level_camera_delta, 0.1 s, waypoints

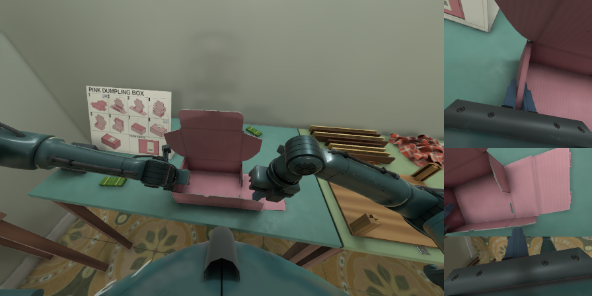R 103 401 231, -25 96 14, 96 26 -6, 0. L -157 472 348, 5 84 54, 100 0 -10, 9. Base. Head 0 42. Camera 510, 0 67 74, 100 0 0

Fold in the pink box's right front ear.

R506532485491500501501 L500501500499500500492 B500500500 E499500
